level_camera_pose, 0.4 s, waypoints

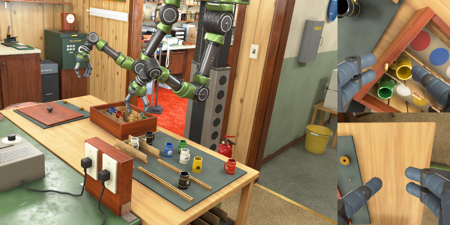R -499 508 1990, 0 100 0, 63 0 78, 30, tips 0 -24 146, 12 23 147, -12 23 147. L -112 540 1495, 1 100 0, -96 1 26, 45, tips 0 32 146, 12 -31 147, -12 -31 147. Base. Camera 675, 3 34 94, 100 -9 0
R375627747500600500563500578030t500500500i500500500m500500500 L472635624501600500404501526045t500500500i500500500m500500500 B500500500

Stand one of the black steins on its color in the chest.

Ri500500501 L488637601500600500401500487046
